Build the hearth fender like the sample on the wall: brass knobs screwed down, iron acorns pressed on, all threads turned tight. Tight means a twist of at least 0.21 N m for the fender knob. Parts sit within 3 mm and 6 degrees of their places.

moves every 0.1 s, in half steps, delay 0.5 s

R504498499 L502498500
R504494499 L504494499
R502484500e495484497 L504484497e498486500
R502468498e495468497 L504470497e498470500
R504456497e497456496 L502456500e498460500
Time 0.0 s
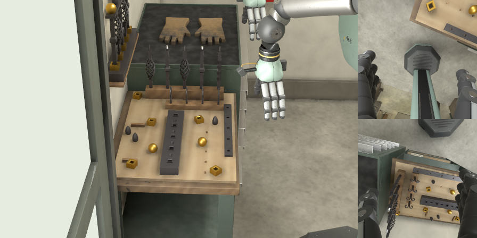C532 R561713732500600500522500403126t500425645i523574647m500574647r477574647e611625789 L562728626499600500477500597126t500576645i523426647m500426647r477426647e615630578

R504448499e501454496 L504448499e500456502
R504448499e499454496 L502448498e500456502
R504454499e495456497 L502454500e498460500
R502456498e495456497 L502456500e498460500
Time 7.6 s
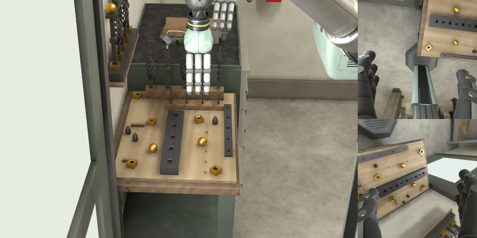C532 R534705702492581441487441420126t500425645i523574647m500574647r477574647e607654780 L511698610499600500503500600126t500576645i523426647m500426647r477426647e550599550

R502510469514480503500e439466476
R502508475517482504500e444466476
R501506482517484504500e452458475
R500508491519486505500e455456472
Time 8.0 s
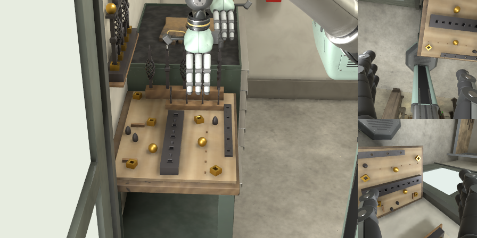C532 R533708690500583444501444417126t500425645i523574647m500574647r477574647e592655777 L511698610499600500503500600126t500576645i523426647m500426647r477426647e550599550

R499506498519488505500e461456471
R500506504521488504500e466450473
R497504512522490506500e472448471
R494500516520492506500e480448474
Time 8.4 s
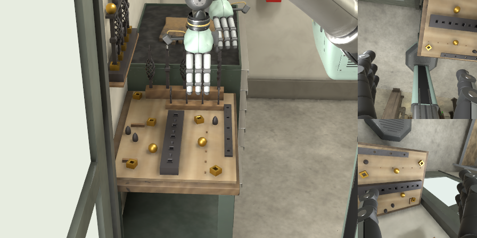C532 R533710684506588453515453413126t500425645i523574647m500574647r477574647e580648773 L511698610499600500503500600126t500576645i523426647m500426647r477426647e550599550

R495500519519494505500e484450474
R494498522519496505500e486452473
R495496524519496505500e489456474
R493494525518496505500e491460474
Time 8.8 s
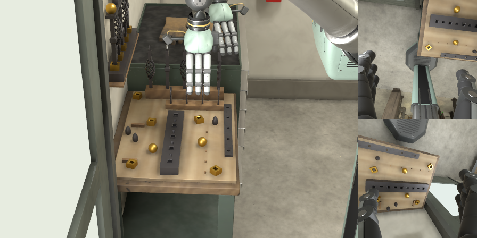C532 R532712685507595469525469408126t500425645i523574647m500574647r477574647e571635766 L511698610500600500503500600126t500576645i523426647m500426647r477426647e550599550

R493494525517498504500e495462478
R495494524515500504500e498464481
R496494521512500503500e499470483
R497492519510500502500e497476484
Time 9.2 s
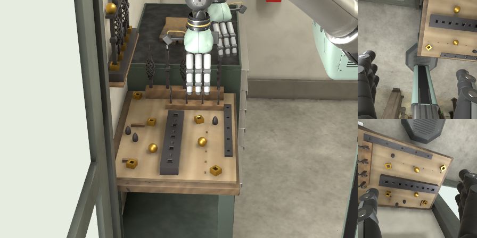C532 R530712690504598483530483406126t500425645i523574647m500574647r477574647e569625761 L511698610499600500503500600126t500576645i523426647m500426647r477426647e550599550

R500492515510500502500e496480486
R500494511508500503500e497484488
R501496506505500502500e498490490
hold
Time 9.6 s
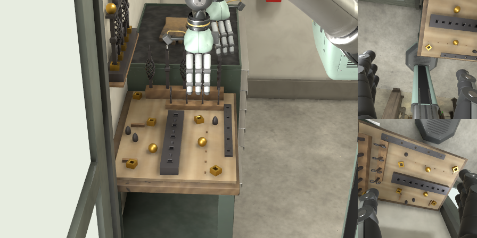C532 R529711695502600493531493405126t500425645i523574647m500574647r477574647e569619758 L511698610499600500503500600126t500576645i523426647m500426647r477426647e550599550

R502498499
R502498499
hold
hold
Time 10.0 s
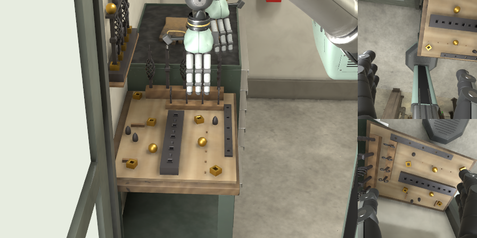C532 R528710699500600499531499405126t500425645i523574647m500574647r477574647e570615756 L511698610499600500503500600126t500576645i523426647m500426647r477426647e550599550

hold
hold
R505498496
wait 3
Ri500503499r500503499
Ri500511495r500511495
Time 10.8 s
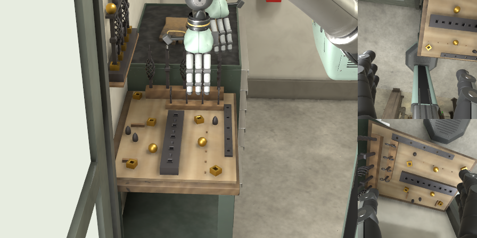C532 R527710699500600500531500405126t500425645i523574647m500574647r477574647e570614756 L511698610499600500503500600126t500576645i523426647m500426647r477426647e550599550

Ri500520489r500520489
Ri500519489r500519489
Ri500516489r500516489
Ri500511491r500511491
Ri500507494r500507494
hold
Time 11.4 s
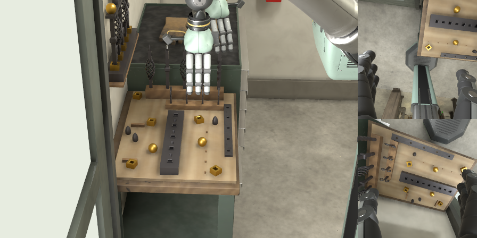C532 R528710699500600500531500405126t500425645i523580644m500574647r477580644e570614756 L511698610499600500503500600126t500576645i523426647m500426647r477426647e550599550

hold
R504506489500498500500t500504500m500496500 L506498484
R504522474500496500500t500507500m500493500 L513498464
R503536462500494500500t500510500m500491500 L517500438
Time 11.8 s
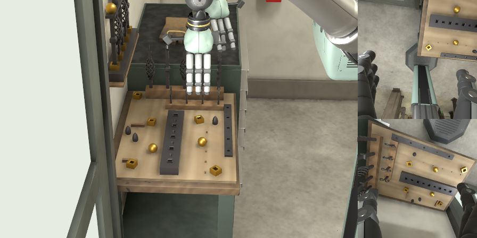C532 R528710699500600500531500405126t500424645i523601630m500574647r477601630e570614756 L511698610499600500503500600126t500576645i523426647m500426647r477426647e550599550

R502542454500494500500t500511500m500490500 L521500419
R501546447500492500500t500509500m500490500 L524498409
R502550445500490500500t500508499m500489499 L525498406
R504554444501490502500t500506499m500489499e444516448 L526498406e548510431
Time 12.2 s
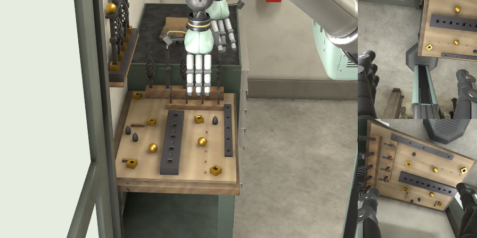C532 R528711698500600500532500405126t500427645i523602629m500571647r477602629e569614755 L512697608499600500503500600126t500576645i523426647m500426647r477426647e550599549

R504554444501490502500t500506500m500489500e446518445 L526498406e552512434
R503554446498492501500t500507500m500490500e448524446 L525498408e552518438
R503554446498492501500t500508500m500489500 L525498408e552522438
R502552449500490500500t500509500m500489500 L523498413
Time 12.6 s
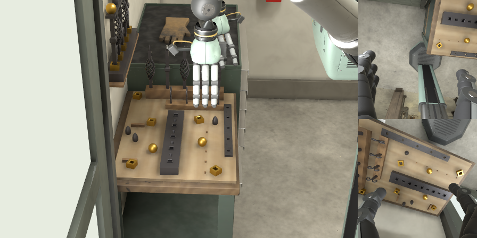C532 R528723686501600500538500408099t500440645i523602629m500557647r477602629e557618746 L517698588499600500503500600126t500576645i523426647m500426647r477426647e559601531

R501554447500490500500t500509500m500489500 L523498418
R503556446498490501500t500509500m500495500 L520498430
R503554446498492501500t500509500m500495500 L515496450
R502552449498492501500t500508499 L510496474
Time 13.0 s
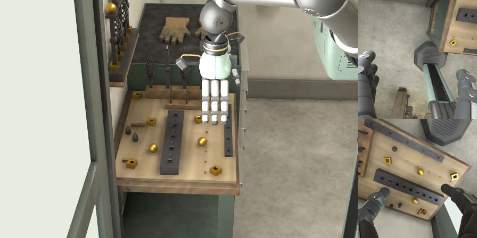C532 R528735674500600500544500410079t500447645i523602629m500544646r477602629e545622734 L522698568499600500503500600126t500576645i523426647m500426647r477426647e572605516

R502554449498490501500t500509499 L506498493
R502554449500490500500t500504500
R502554449500492500500t500505500e478540435
R502554449498492501500t500504500m500493499e484540437
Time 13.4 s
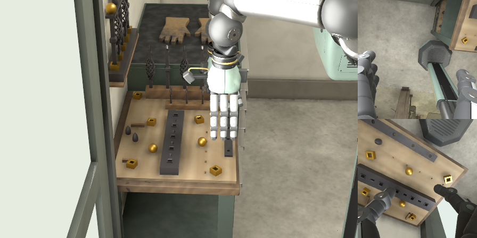C532 R528746663500600500550500413062t500455645i523602629m500535646r477602629e538628724 L526698554500600501503499600126t500576645i523426647m500426647r477426647e580611507

R503554446498490501500t500515497i500497503m500476493r500497503
R503552446501490502500t500502500i500501500m500501500r500501500
R502552449501492502500
R503550453498492501500
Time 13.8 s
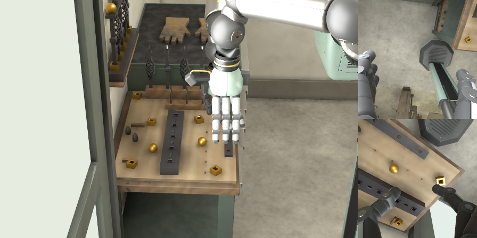C532 R528759650501600501556500417051t500463645i523602629m500532647r477602629e531640708 L526698552500600500503500600126t500576645i523426647m500426647r477426647e582612505

R502546455498492501500
R501540462498492501500
R502530469498494501500e503542477
R502520480e503536486
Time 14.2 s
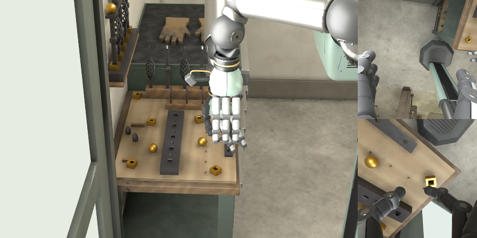C532 R528771638500600501562501421039t500469644i523602629m500526646r477602629e528650694 L526698551500600500503500600126t500576645i523426647m500426647r477426647e582612505

Ri500502498r500502498e501518493
hold
hold
hold
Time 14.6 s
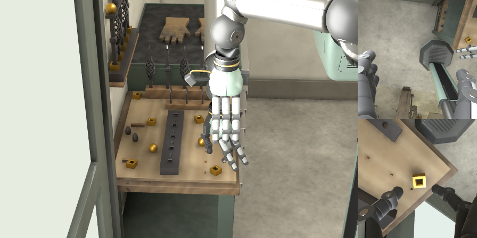C532 R528780630500600500566500425047t500467645i523601630m500531646r477601630e528656687 L526698551500600500503500600126t500576645i523426647m500426647r477426647e582612505

R503498501
hold
R502498505 L505496502
hold
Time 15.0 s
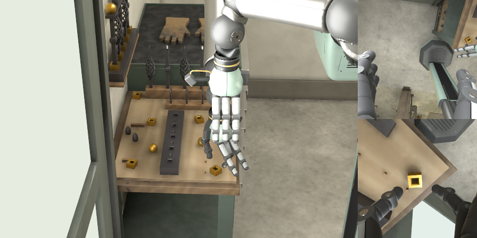C532 R528782628500600500566500425047t500467645i523601631m500532646r477601631e529661685 L526698551500600500503500600126t500576645i523426647m500426647r477426647e582612505

L504496505
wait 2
R501514502t500502500i500502498m500498500r500502498
R499530503t500505500m500495500
R499538503e504540500
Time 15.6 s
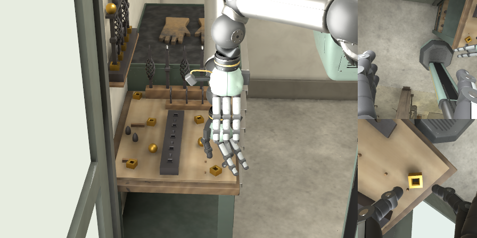C532 R528782629500600500566500425047t500467645i523601631m500532646r477601631e529661686 L527697551500600500503500600126t500576645i523426647m500426647r477426647e582612505

R497534503t500505500i500502498m500496500r500502498e506548508
R499526503t500505500m500496500e505536502
R503516501t500505500m500496500e504518498
R503506501t500505500m500496500
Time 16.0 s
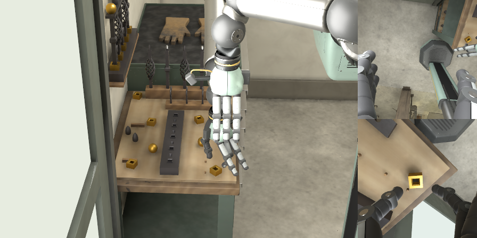C532 R528783629500600500566500425047t500467645i523601631m500531646r477601631e529662686 L527697552500600500503500600126t500576645i523426647m500426647r477426647e582612505

R503500501t500505500m500496500
Rt500505500m500496500
Rt500505500m500496500
Rt500501500m500499500
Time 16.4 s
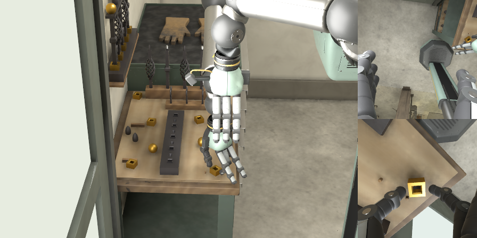C532 R527790629500600500566500425036t500473645i523600631m500526646r477600631e530670686 L527697552500600500503500600126t500576645i523426647m500426647r477426647e582612505

Rt500507497i500501499m500488496r500501499
Rt500515494i500498502m500476490r500498502
R501494502t500520491i500495504m500469485r500495504
R493476505500494500500i500493505r500493505
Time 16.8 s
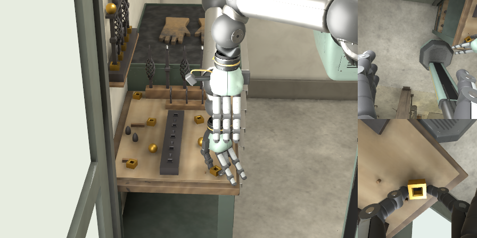C532 R527791629500600500566500425025t500479645i523600631m500522647r477600631e530671686 L527697552500600500503500600126t500576645i523426647m500426647r477426647e582612505

R481460506500486500500t500520492i500493505m500470486r500493505
R452460510500470500500i500493505r500493505
R424468516500452500500i500493504r500493504
R408472520500444500500
R408476519500442500500i500496502r500496502
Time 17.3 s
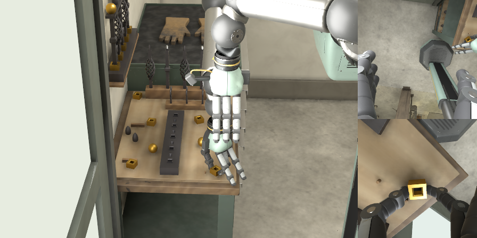C532 R527790629500600500567500426022t500480644i523596635m500519646r477596635e530669687 L527697552500600500503500600126t500576645i523426647m500426647r477426647e582612505

R409476516500444500500i500495503r500495503e500488480
R415476515498446501500i500494503r500494503e500506491
R434486514498456501500e501520493
R457500512501472502500e503526488
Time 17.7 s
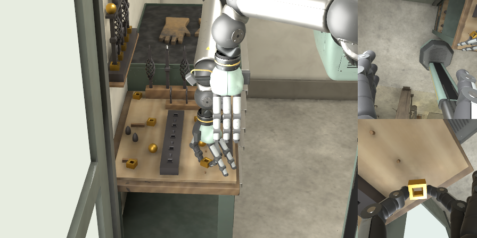C532 R517784631500600500581500442022t500480644i523589640m500520646r477589640e529663687 L527697552500600500503500600126t500576645i523426647m500426647r477426647e582612505

R478502505501486502500i500497501r500497501
hold
hold
hold
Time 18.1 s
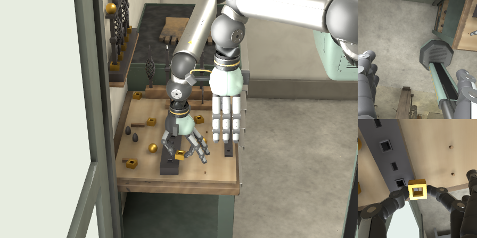C532 R494778635500600500599500484022t500480644i523581644m500520646r477581644e529661685 L527697551500600500503500600126t500576645i523426647m500426647r477426647e582612505

R502512504500502500500
R502526505499502498500
R503528503499502498500
R503518501
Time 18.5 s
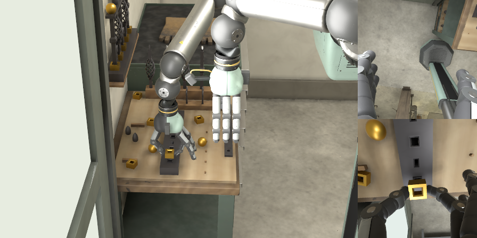C532 R490779636500600500600500494022t500480644i523578645m500520646r477578645e529663683 L527697552500600500503500600126t500576645i523426647m500426647r477426647e582612505

R503506501e501518493
hold
hold
hold
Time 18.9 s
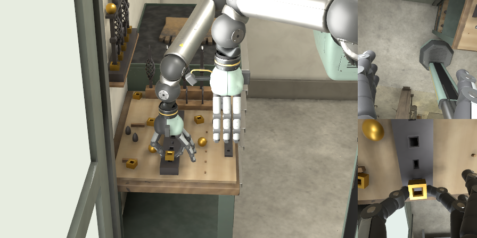C532 R490782636501600500600499493022t500480644i523577645m500520646r477577645e530665683 L527697552500600500503500600126t500576645i523426647m500426647r477426647e582612505

Rt500515494m500476490
Rt500505499m500492498
Rt500499500m500500501
Rm500501500
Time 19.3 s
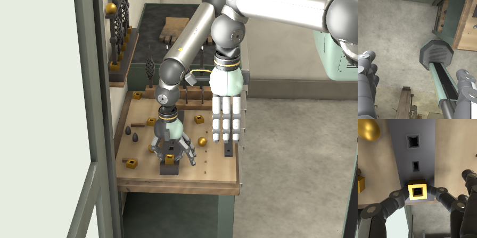C532 R490785636501600501600499492022t500480644i523577645m500520646r477577645e530668682 L527697552500600500503500600126t500576645i523426647m500426647r477426647e582612505

hold
R503496503t500500499m500500499
R503486503t500497500m500502500
R502476504t500492500i500508496m500507500r500508496
R503476512500494500500t500488500i500516491m500510500r500516491
R503480521500490500500t500491500i500517490m500508500r500517490
R499488529500486500500i500516490r500516490
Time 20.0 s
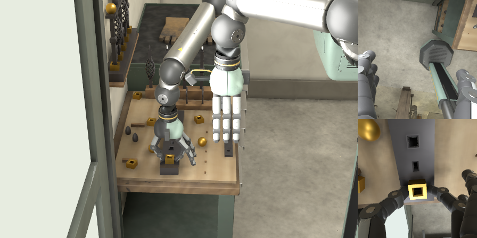C532 R490785636501600501600499492026t500478644i523577645m500522646r477577645e530668682 L527697552500600500503500600126t500576645i523426647m500426647r477426647e582612505

R499496533500482500500i500510493r500510493
R499498533498480501500i500507495r500507495
R497498534498482501500
R498498536501482502500e500504526
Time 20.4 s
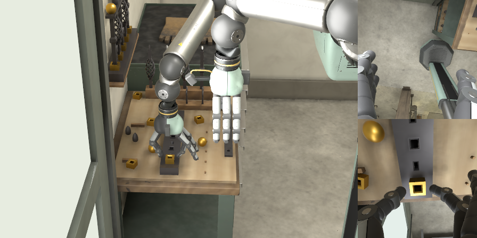C532 R490781638501600501600499495041t500470644i523588640m500529646r477588640e529665684 L527697552500600500503500600126t500576645i523426647m500426647r477426647e582612505

R495498539501478502500i500502498r500502498e502506530
R494500555501468502500e499498533
R489502575499458503500e502492549
R485502590499450503500r500503497e505498561
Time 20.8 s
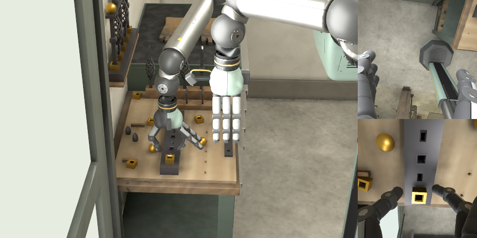C532 R489780644501600500600499508047t500467644i523601631m500532646r477601631e529662689 L527697552500600500503500600126t500576645i523426647m500426647r477426647e582612505

R481502596500446504500i500503497e508500564
R480504600500442504500e512508567
R480504600502442504500e513508560
R479504601502444504500e512508552
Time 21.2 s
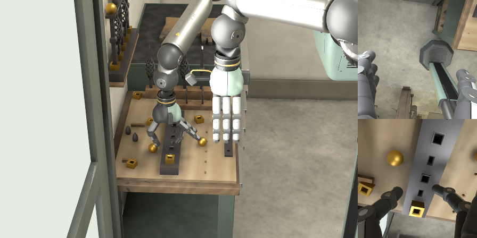C532 R488780654499600501596500529047t500467644i523601631m500532646r477601631e529662697 L527697552500600500503500600126t500576645i523426647m500426647r477426647e582612505

R477502597501442502500e516508547
R474502594502444499500e514514533
R470504587502448499500e507520516
R468502573501460497500e502526499
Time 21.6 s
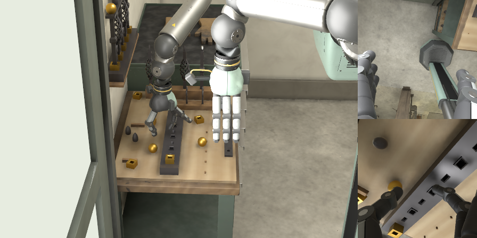C532 R484781675497600500576502565047t500467644i523601631m500532646r477601631e530661712 L527697552500600500503500600126t500576645i523426647m500426647r477426647e582612505

R472500551500472496500e496528482
R485500526500486496500
hold
hold
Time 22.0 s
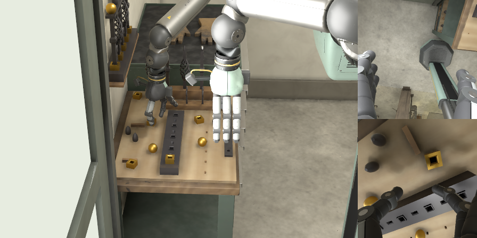C532 R478782696497600500544501590047t500467644i523601631m500532646r477601631e534663722 L527697552500600500503500600126t500576645i523426647m500426647r477426647e583612505

hold
R505512502t500501500i500502498m500499500r500502498
R505528502t500504500m500495500
R505536502
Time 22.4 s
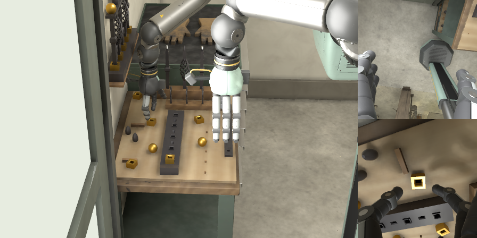C532 R473783706500600500527500596047t500467644i523601631m500532646r477601631e534667721 L527697552500600500503500600126t500576645i523426647m500426647r477426647e583612505

R503532503t500504500m500495500
R504524500t500504500m500495500
R504514500t500504500m500495500
Rt500504500m500495500
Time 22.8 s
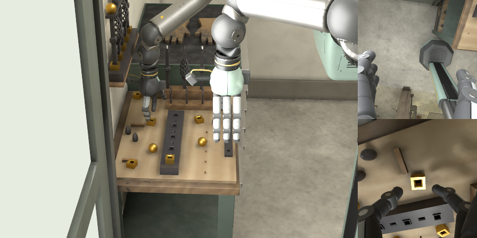C532 R474786706500600500527500596045t500468644i523600631m500531646r477600631e534669720 L527697552500600500503500600126t500576645i523426647m500426647r477426647e583612505

Rt500504500m500495500
Rt500504500m500496500
Rt500504500m500495500
Rt500504500m500495500
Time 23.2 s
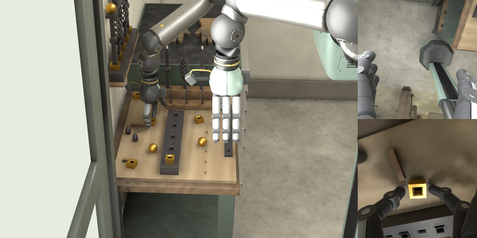C532 R474792706500600500527500596035t500472644i523600632m500524646r477600632e534673718 L527697552500600500503500600126t500576645i523426647m500426647r477426647e583612505

Rt500502499m500495498
Rt500510497i500500499m500483493r500500499
R503496501t500518493i500497503m500473487r500497503
R504482500t500520492i500494504m500471486r500494504
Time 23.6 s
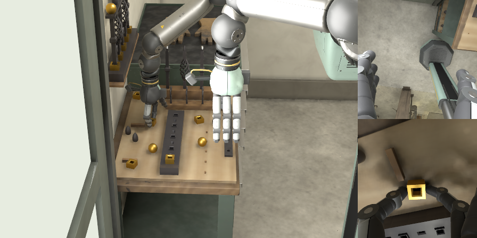C532 R474792706500600500527500596026t500476645i523600632m500520647r477600632e534673718 L527697552500600500503500600126t500576645i523426647m500426647r477426647e583612505

R507466501501502502500t500521492i500494504m500471486r500494504
R518462501502510504500i500494505r500494505
R529464496502520504500i500493504r500493504
R534470487501530502500i500493504r500493504
R532474477499538503500i500494504r500494504
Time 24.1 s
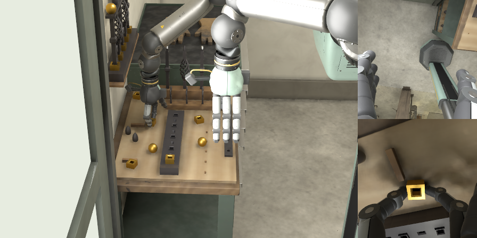C532 R474791706500600500527500596022t500477644i523597634m500517646r477597634e534672719 L527697552500600500503500600126t500576645i523426647m500426647r477426647e583612505

R529482467498544501500i500493504r500493504
R524488461498546501500
R527490451499554498500i500498501r500498501
R530490443497562497500i500498500r500498500
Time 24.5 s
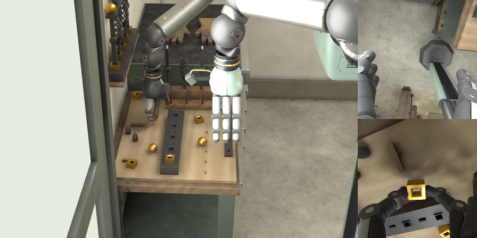C532 R478784705498600501538500593022t500478644i523588640m500518646r477588640e536666727 L527697552500600500503500600126t500576645i523426647m500426647r477426647e583612505

R529488437497566497500
R529490437497570499500i500498501r500498501
R530490434497572499500
R531492436497572497500
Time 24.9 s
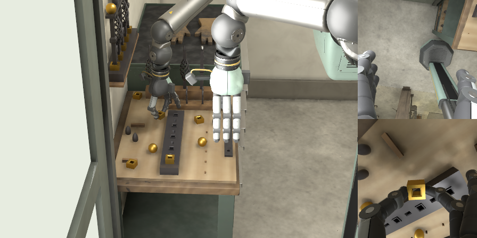C532 R482781699497600501562501578022t500478644i523581644m500518646r477581644e537666730 L527697552500600500503500600126t500576645i523426647m500426647r477426647e582612505

R525498448499558498500
R518508462499542498500
R510506478499524498500
hold
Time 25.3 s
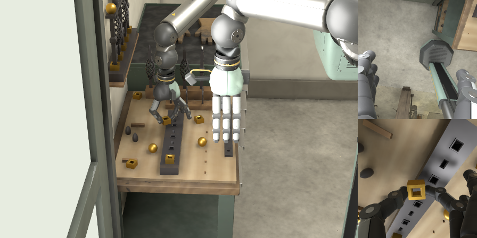C532 R488779685498600501592501539022t500478644i523579644m500518646r477579644e537670728 L527697552500600500503500600126t500576645i523426647m500426647r477426647e582612505

hold
hold
hold
R503514503499500503500
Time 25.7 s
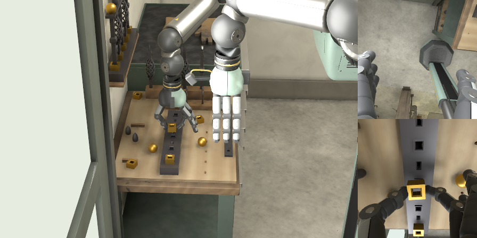C532 R493779673499600500600501497022t500478644i523579645m500518646r477579645e536674724 L527697552500600500503500600126t500576645i523426647m500426647r477426647e582612505

R504528505500500504500
R504526505
R503516503
R503508501
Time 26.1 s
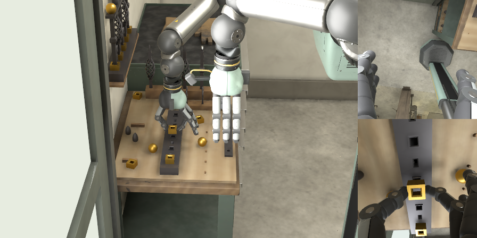C532 R493779673500600500600500493022t500478644i523579645m500518646r477579645e536675723 L527697552500600500503500600126t500576645i523426647m500426647r477426647e582612505

R501502502
hold
hold
Rt500515494i500499500m500477490r500499500
